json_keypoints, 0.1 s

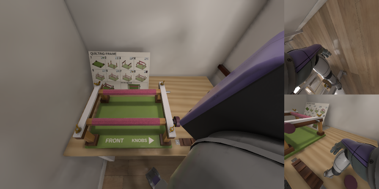R 51 -474 852, 19 44 -88, 93 -37 2, 70, tips 15 4 124, 23 89 125, 6 89 125, -10 40 66. L -195 247 483, -65 -65 -40, 31 -70 64, 96, tips 15 12 123, 21 -106 124, 4 -106 125, -13 -107 122. Base. Head -40 50. Camera 139 -50 1326, 49 -42 -76, -64 -76 0
{"right": {"points": [27.6, -526.4, 957.0, 9.1, -457.0, 850.9, 92.7, -490.1, 852.8], "thumb": [14.7, 4.5, 124.4], "index": [23.3, 89.3, 125.5], "middle": [6.4, 89.4, 125.5], "ring": [-10.0, 40.4, 65.8]}, "left": {"points": [-118.0, 324.9, 530.7, -177.3, 205.9, 520.5, -213.6, 287.1, 445.9], "thumb": [15.1, 12.1, 123.1], "index": [21.1, -105.7, 124.2], "middle": [4.0, -106.2, 125.3], "ring": [-12.5, -106.9, 121.5]}, "base": [0.0, 0.0, 0.000], "head": [-0.700, 0.868]}

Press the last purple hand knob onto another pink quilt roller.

{"right": {"points": [12.6, -540.7, 952.5, -22.6, -505.3, 834.4, 64.6, -528.2, 835.9], "thumb": [14.6, 4.6, 124.4], "middle": [6.5, 89.6, 125.5], "ring": [-10.0, 40.8, 65.4]}, "left": {"points": [-117.9, 324.7, 530.7, -177.4, 205.9, 520.5, -213.6, 287.1, 445.9]}}
